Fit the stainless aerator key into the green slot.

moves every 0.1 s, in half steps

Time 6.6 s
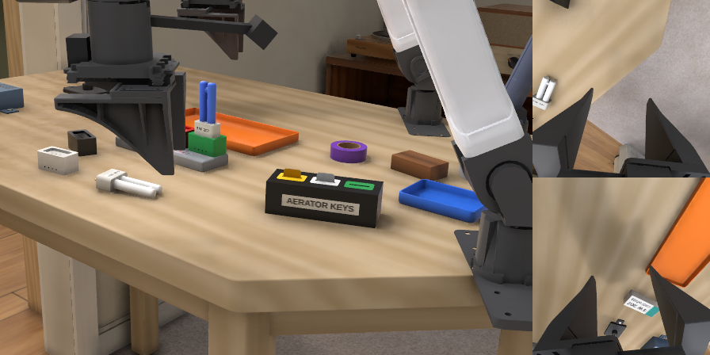C519 R487553567504600499493500400075 L478555419502600500493501400075

L500500500500500500495
L506500506500490500500
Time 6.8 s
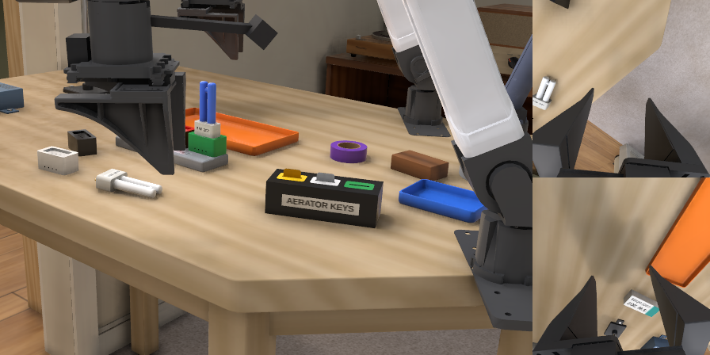C519 R487553567504600499493500400075 L478555419502600500493501400070

L516498514499476502491
L529498521499464502500
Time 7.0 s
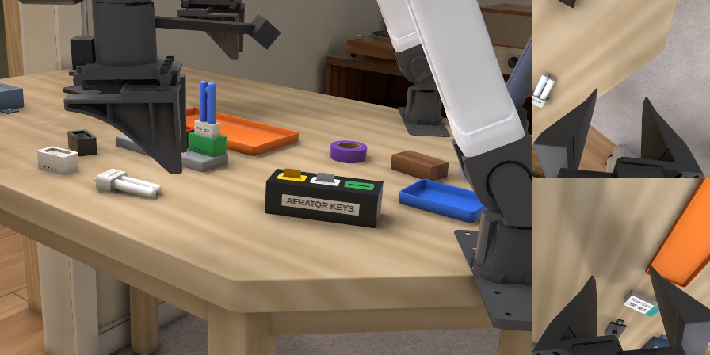C519 R487553567504600499493500400075 L479555420502600500500500400064

L537496528499460502495
L543496534500458500500
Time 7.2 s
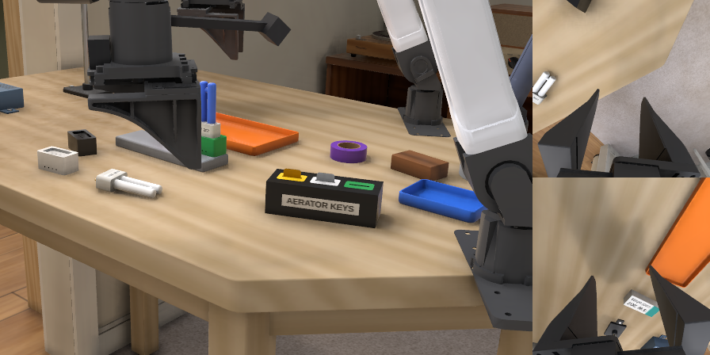C519 R487553567504600499493500400075 L483555423502600500516500401059

L548498538500458500495
L552500539500458500500
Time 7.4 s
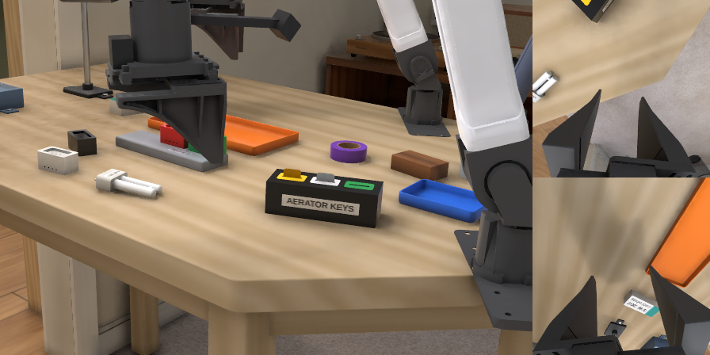C519 R487553567504600499493500400075 L487555427502600501529500404054

L556502541499458502494
L556502539499458502500
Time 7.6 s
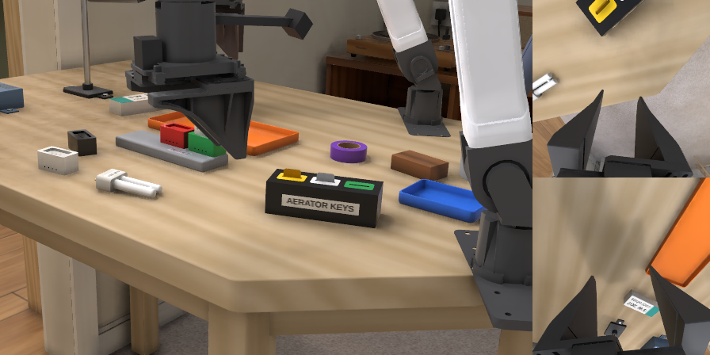C519 R487553567504600499493500400075 L491555429502600501539500408048

L558502539500458500495
L558502539500458500500
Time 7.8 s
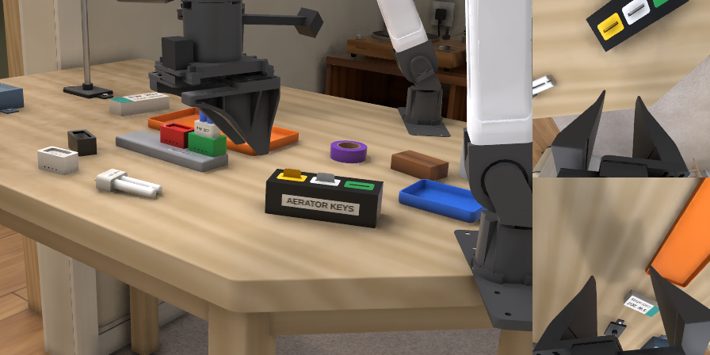C519 R487553567504600499493500400075 L497555433502600501551500414043

L560502542498458499495
L558502541500458500500
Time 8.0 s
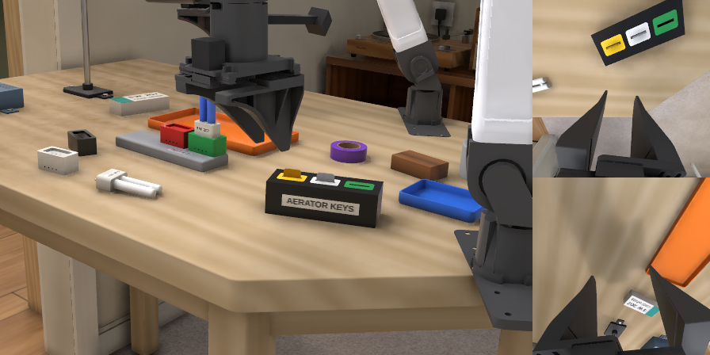C519 R487553567504600499493500400075 L504555438502600500565499424038

L553504537499458502500
L548506534499458502500
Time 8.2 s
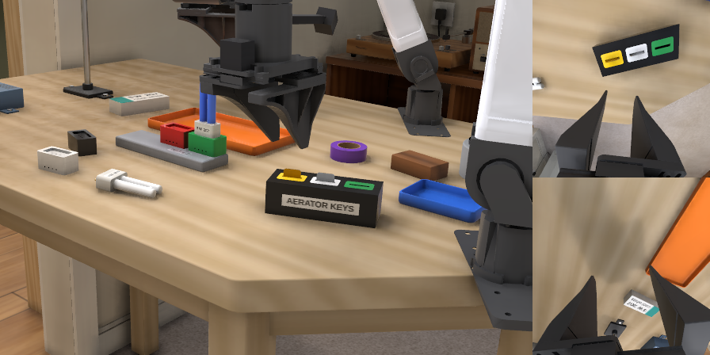C519 R487553567504600499493500400075 L508556441502600501575499434038

L544506532500458500500
L539506528500458500500
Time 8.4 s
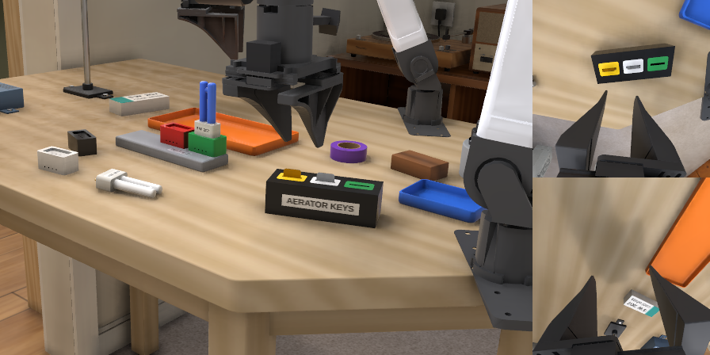C519 R487553567504600499493500400075 L512556444502600501583499445038

L536508525500458500500
L531510521500458500500
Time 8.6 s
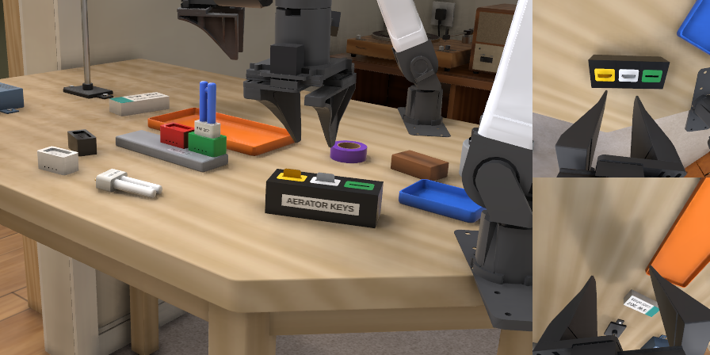C519 R487553567504600499493500400075 L515557447502600501590499457038

L523512519498458499500
L516510514500468500500
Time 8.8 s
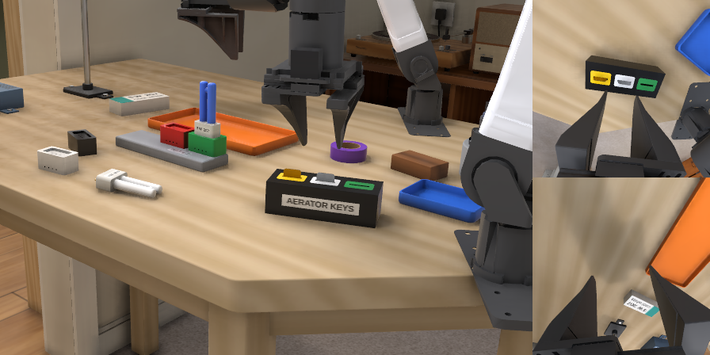C519 R487553567504600499493500400075 L517558448502600500595498469038

L508506507500482500500
hold
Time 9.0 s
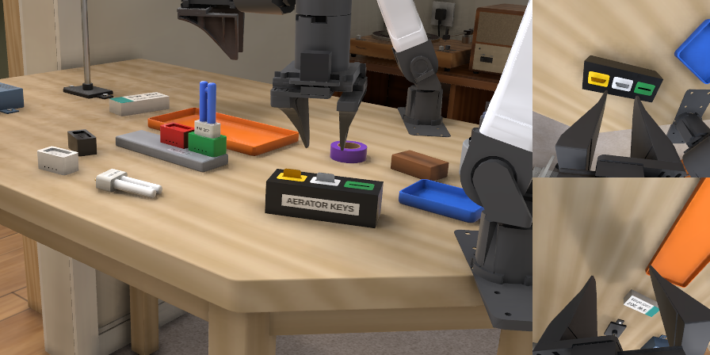C519 R487553567504600499493500400075 L518558449502600500597498474038

hold
L502502501
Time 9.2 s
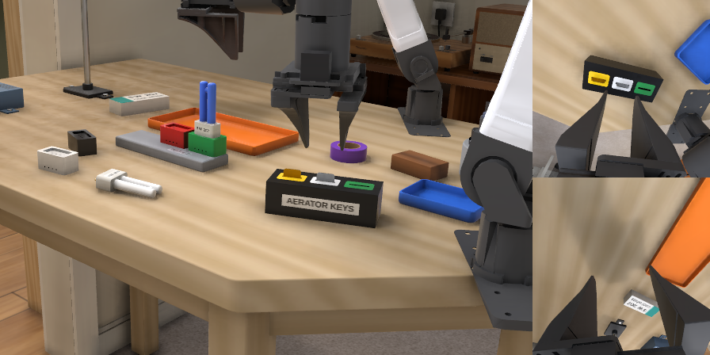C519 R487553567504600499493500400075 L518558449502600500597498474038

L504518499501504504500
L509536499500510506500
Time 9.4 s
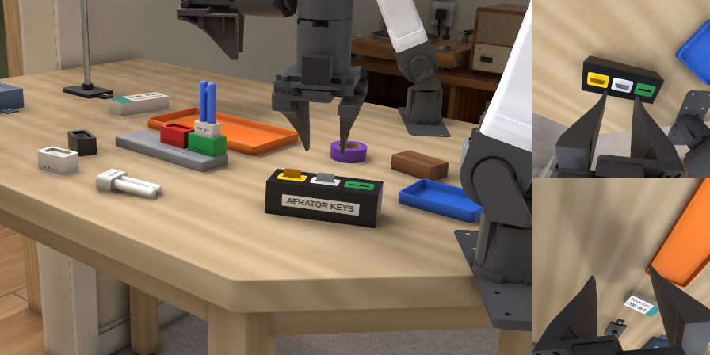C519 R487553567504600499493500400075 L518560449501600501596499473038

L508546496501508504500
L503542499
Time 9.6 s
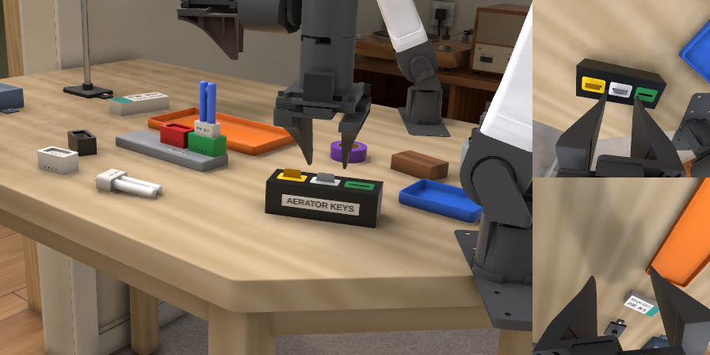C519 R487553567504600499493500400075 L519565448500600501595500470038

L502534501500502500500
L503526499
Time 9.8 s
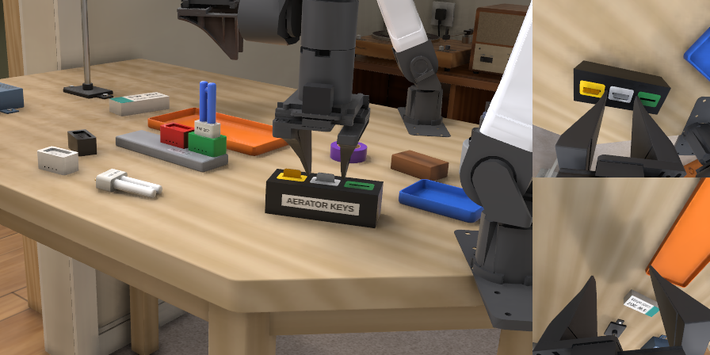C519 R487553567504600499493500400075 L519567448499600501595501470038

hold
L504508499
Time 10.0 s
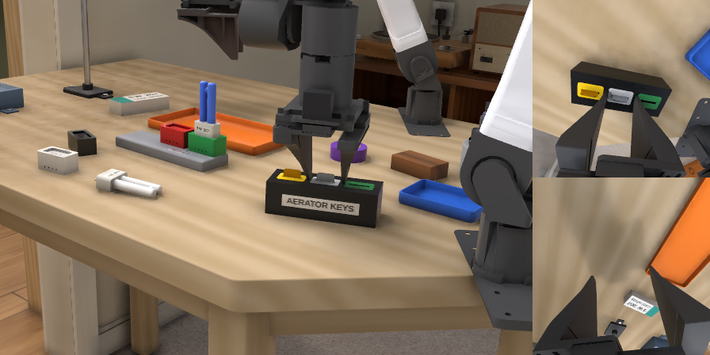C519 R487553567504600499493500400075 L519568448500600501596501470038

L504506501499502497462
L503506499
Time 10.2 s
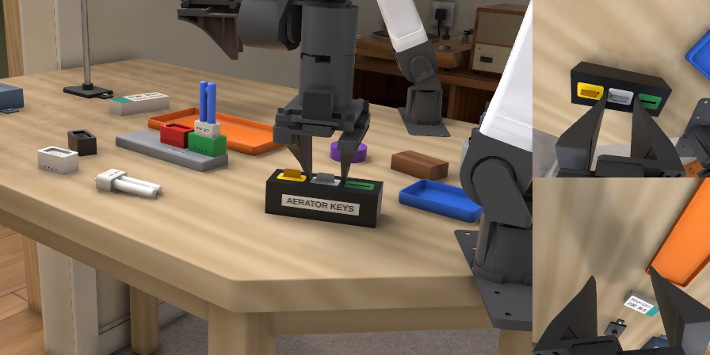C519 R487553567504600499493500400075 L519568448500600501595501470028

hold
hold
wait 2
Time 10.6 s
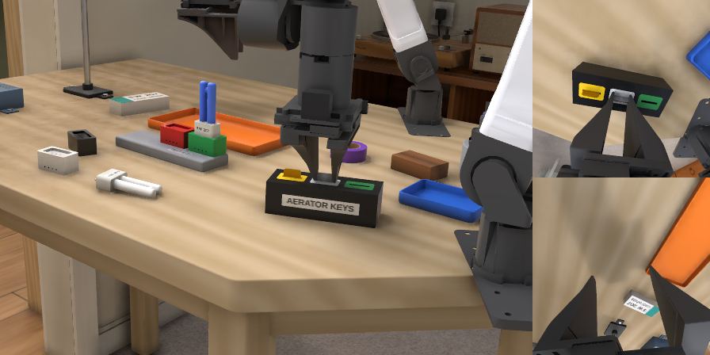C519 R487553567504600499493500400075 L519568448499600501595501470020

L504484499498500499500
L503464499500500500500
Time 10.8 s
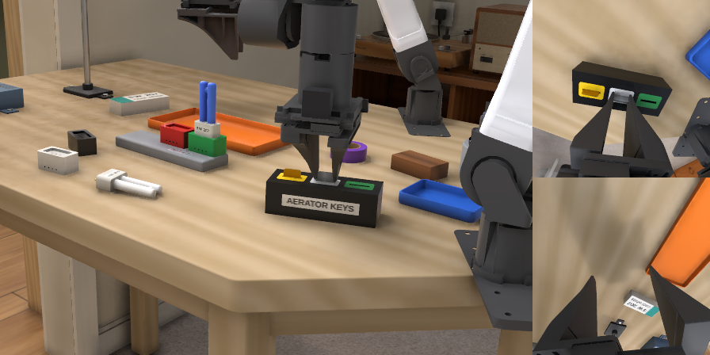C519 R487553567504600499493500400075 L519567448500600500595500470020

L500450500
L504450499
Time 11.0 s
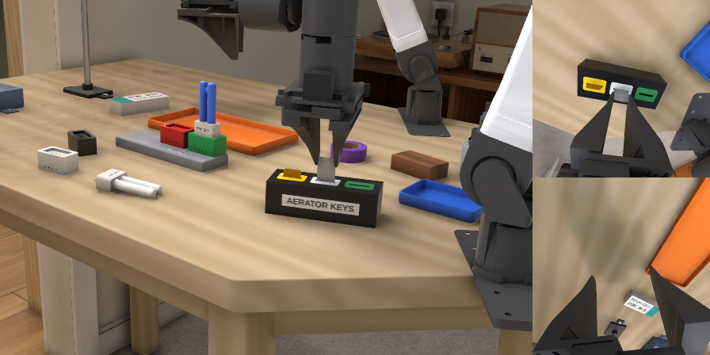C519 R487553567504600499493500400075 L519562448500600500595500470020

L514460496500502500500
L524472491
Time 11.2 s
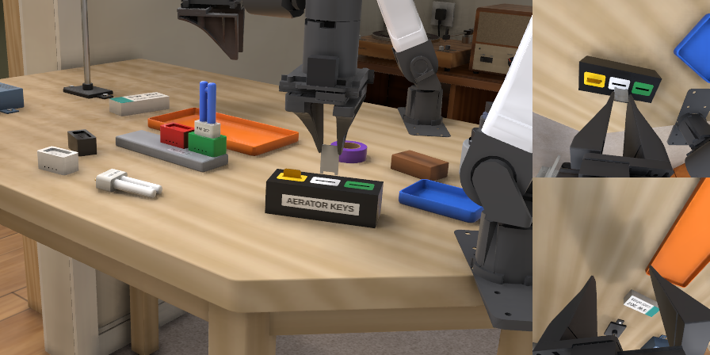C519 R487553567504600499493500400075 L520559448500600501595501470020

L539486490
L546494489
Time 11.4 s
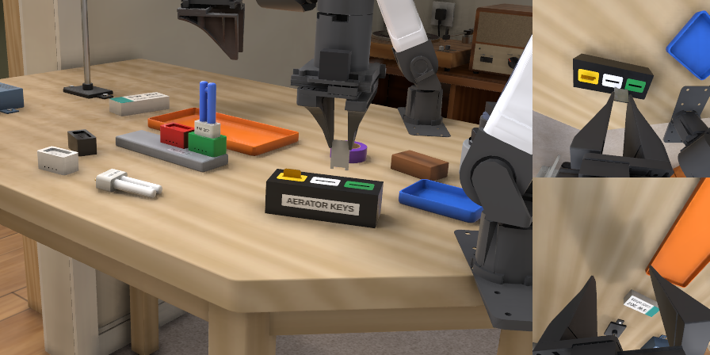C519 R487553567504600499493500400075 L524558447499600501595501470020

L542502489
L528508493
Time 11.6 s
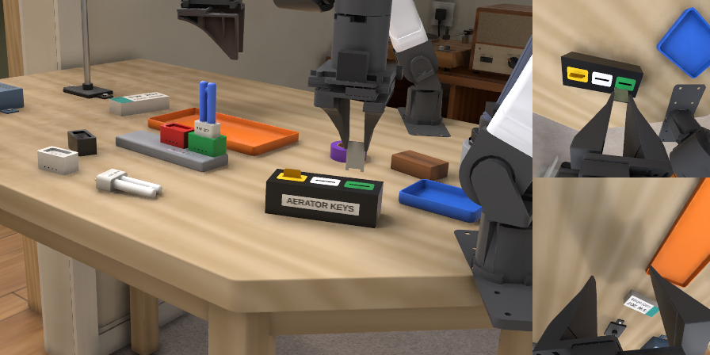C519 R487553567504600499493500400075 L527558446499600501595501470020

L516512497
L509512499
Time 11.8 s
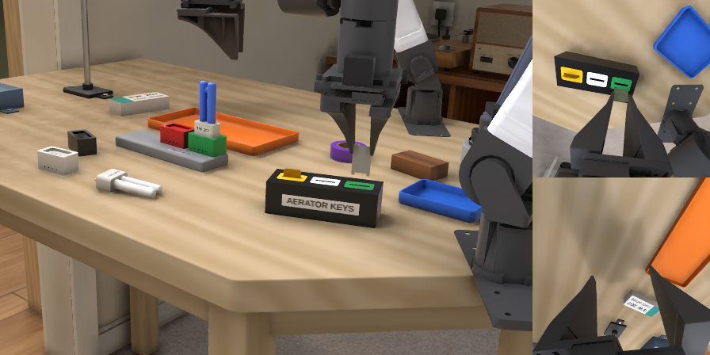C519 R487553567504600499493500400075 L529559446499600501595501470020

hold
hold
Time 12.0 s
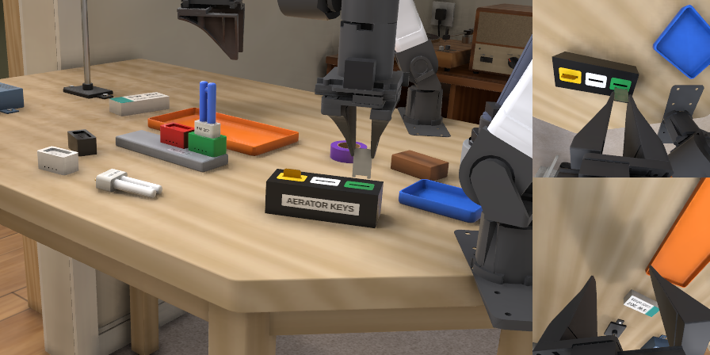C519 R487553567504600499493500400075 L529560446499600501595501470020

hold
L498510499500498500500
L499520497
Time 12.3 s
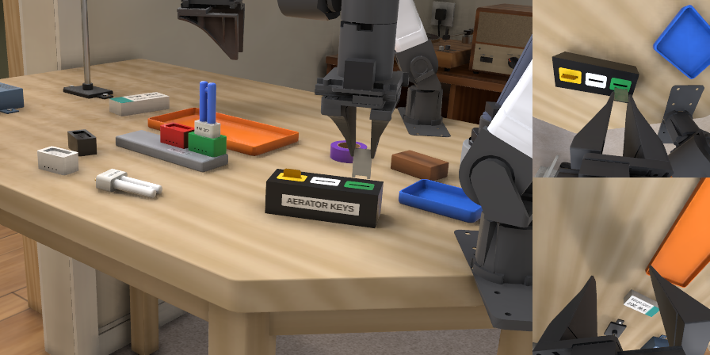C519 R487553567504600499493500400075 L528560446500600501595501470020

L501526498499498497500
L501528498
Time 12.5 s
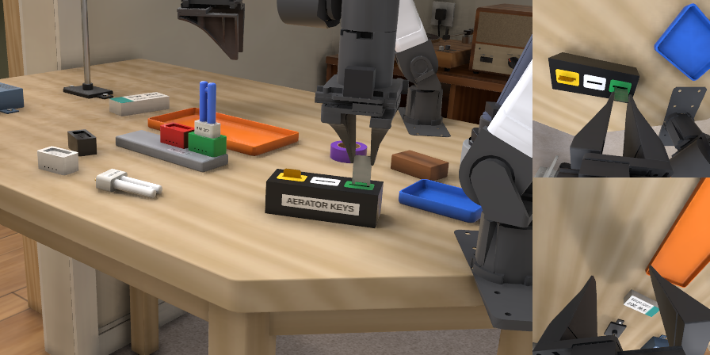C519 R487553567504600499493500400075 L529562445500600501596500470020

hold
L499522497
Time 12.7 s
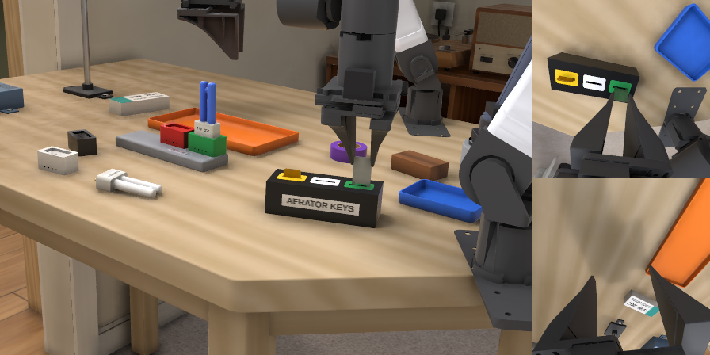C519 R487553567504600499493500400075 L529562445500600501596500471020

hold
hold
L497502501499500502500
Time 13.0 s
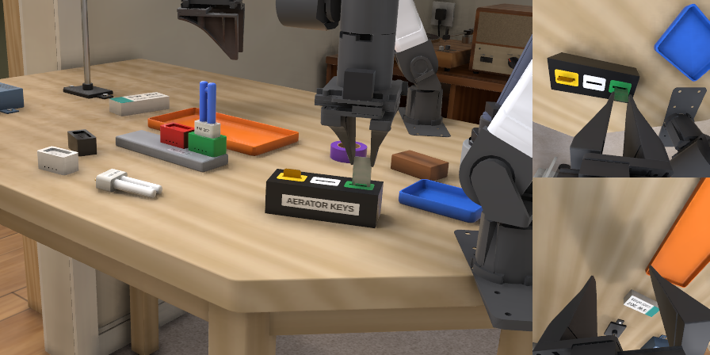C519 R487553567504600499493500400075 L529562445500600501596500471020

L495484502
L493482502
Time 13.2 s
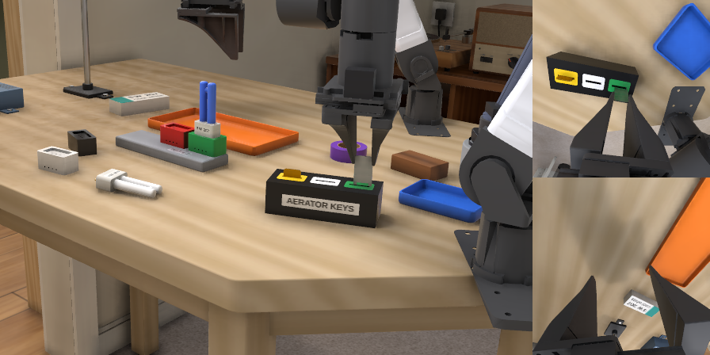C519 R487553567504600499493500400075 L529561445501600500595499470020

L490488503
L492504504
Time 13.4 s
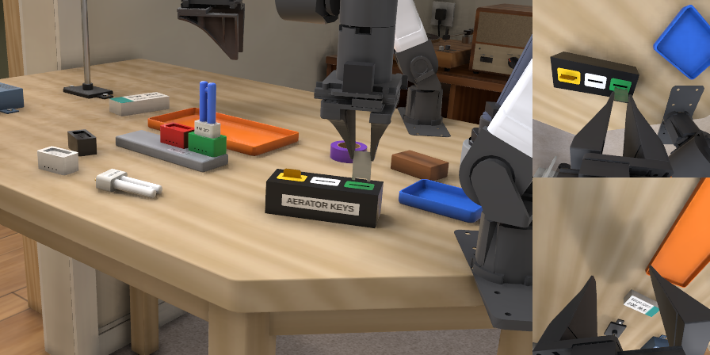C519 R487553567504600499493500400075 L528560446500600501595500470020

L497514503
L498524499498498499500
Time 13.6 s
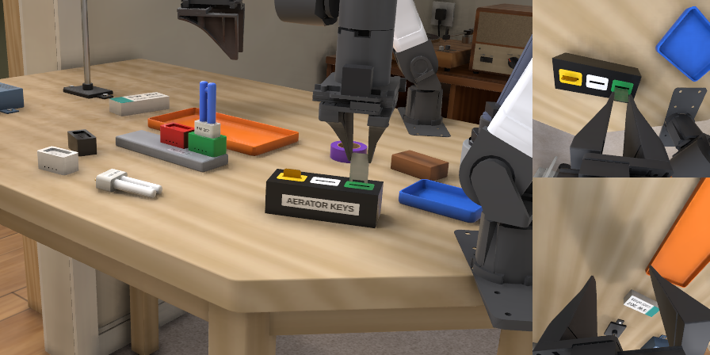C519 R487553567504600499493500400075 L528561446499600501596501470020

L503528499
L501520498
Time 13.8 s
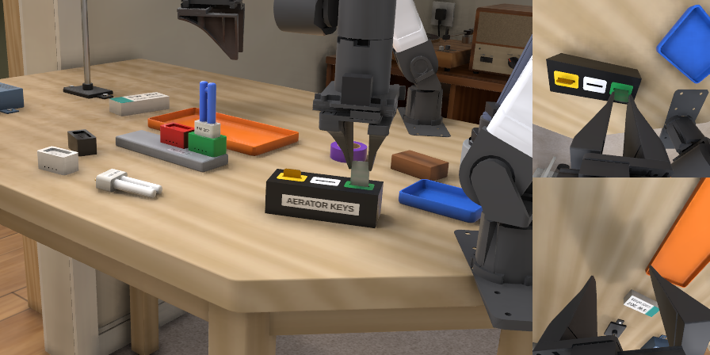C519 R487553567504600499493500400075 L528563446500600501596500471020

hold
hold
hold
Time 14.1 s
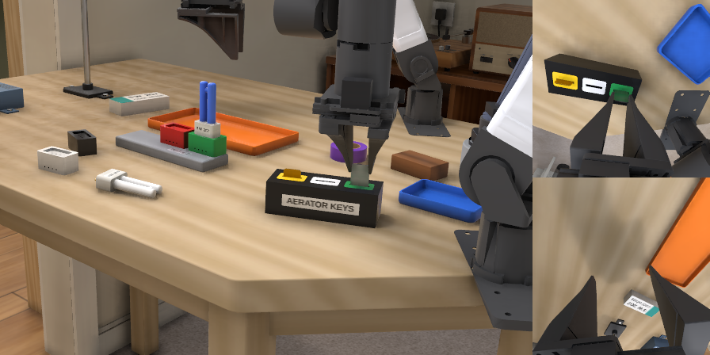C519 R487553567504600499493500400075 L528564446500600501596500471020

L502516501499502502500
L502526501499504502500
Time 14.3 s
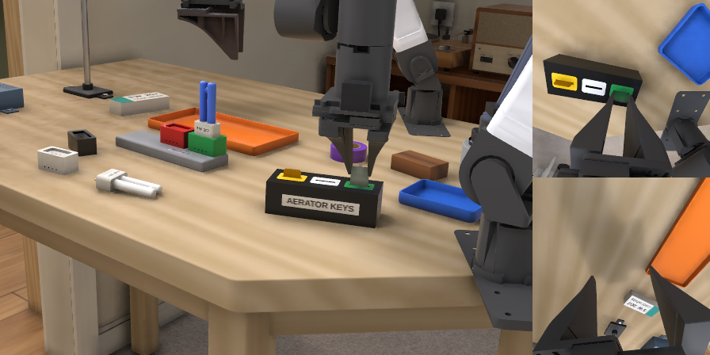C519 R487553567504600499493500400075 L528566446500600501595500470020

L503528499
L502522501
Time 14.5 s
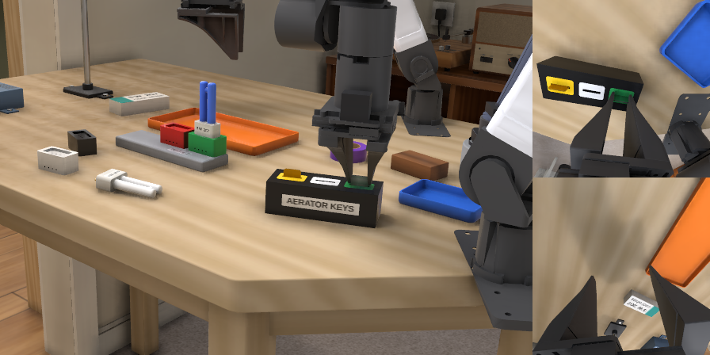C519 R487553567504600499493500400075 L529568446500600501595501470020

L502514501
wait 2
L502512501500502500517
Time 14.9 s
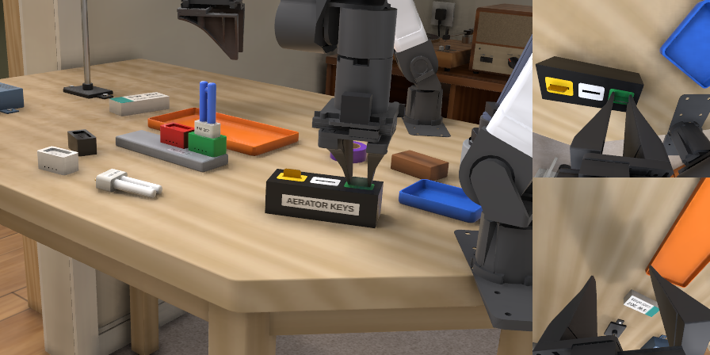C519 R487553567504600499493500400075 L529568446500600501595501470020

hold
hold
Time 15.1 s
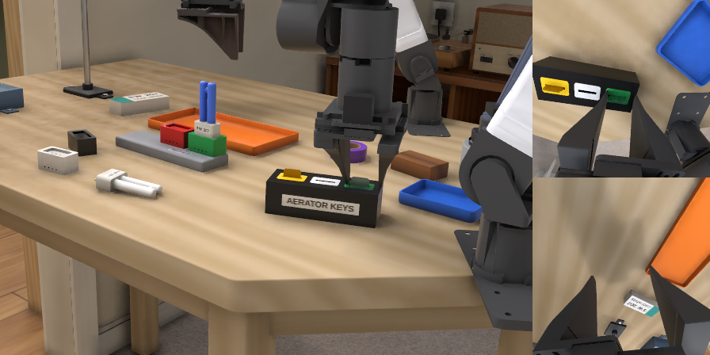C519 R487553567504600499493500400075 L530568445501600501595499469037

hold
L490498503
L488472504502500507500
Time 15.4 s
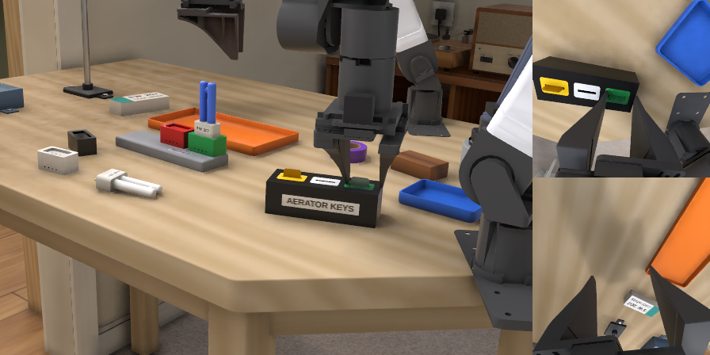C519 R487553567504600499493500400075 L530568445501600501595499469037

L494444500502500507513
L501424490
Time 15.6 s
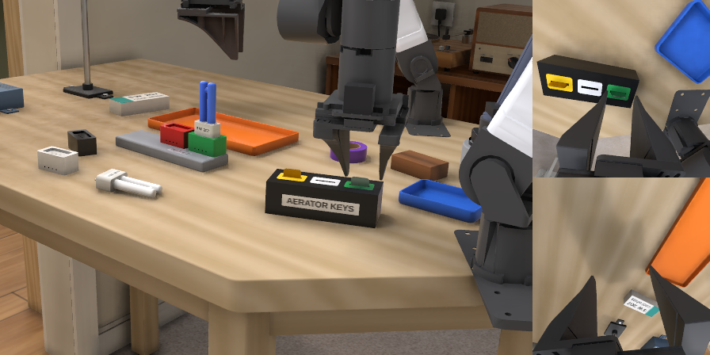C519 R487553567504600499493500400075 L529564445500600501595500469046

L515424480502498505514
L528436467
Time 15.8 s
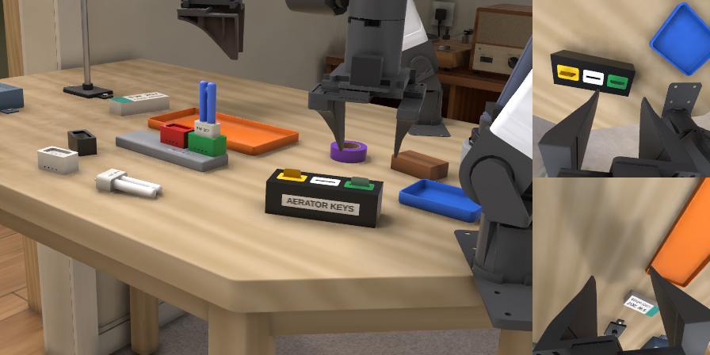C519 R487553567504600499493500400075 L530557444498600502595502470060

L528454467
L518476479498500499500
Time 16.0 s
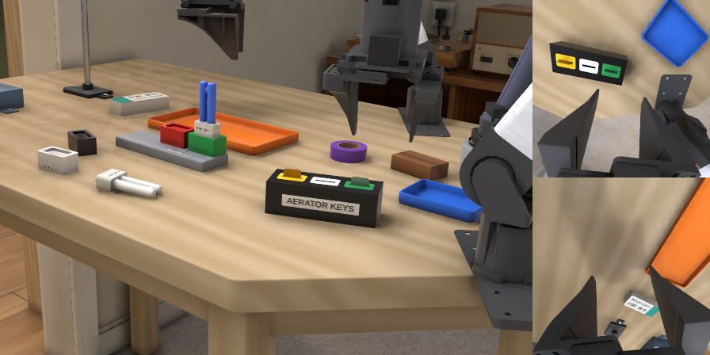C519 R487553567504600499493500400075 L533552441498600502595503470060

hold
hold
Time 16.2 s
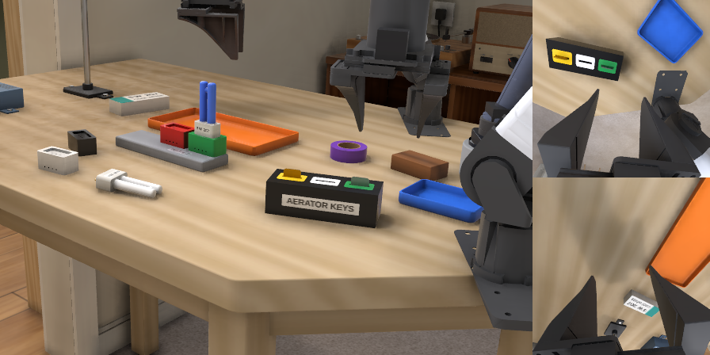C519 R487553567504600499493500400075 L534551440499600501595502470060

hold
hold
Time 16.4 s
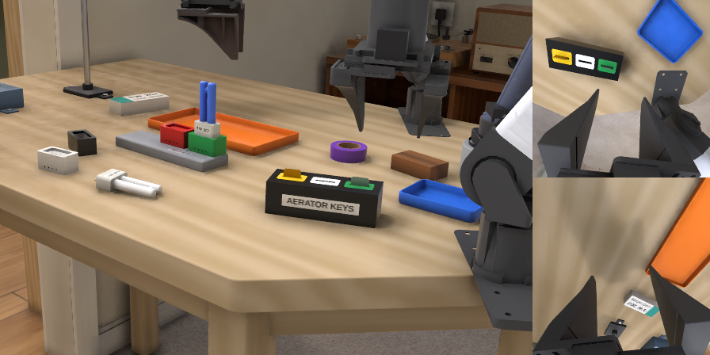C519 R487553567504600499493500400075 L534551440499600501595502470060

hold
hold
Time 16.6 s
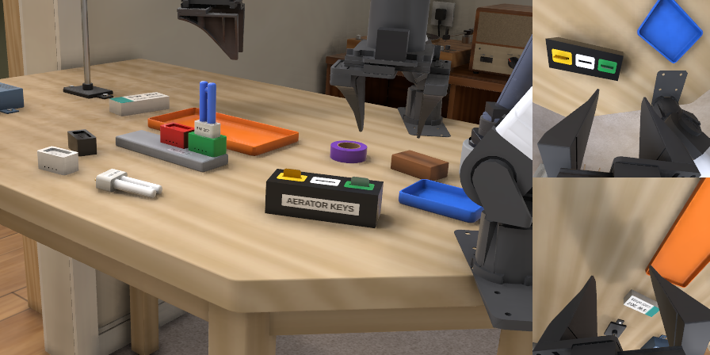C519 R487553567504600499493500400075 L534551440499600501595502470060

hold
hold
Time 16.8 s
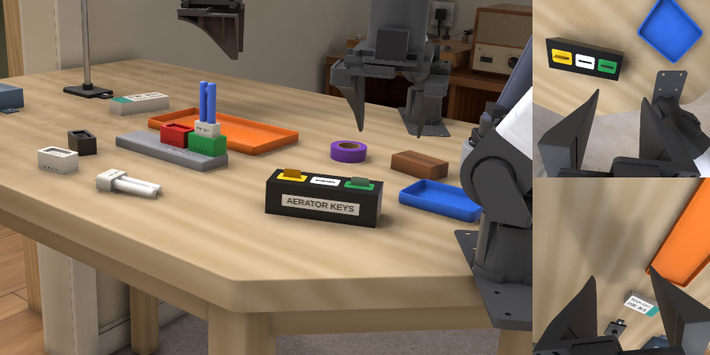C519 R487553567504600499493500400075 L534551440499600501595502470060

done
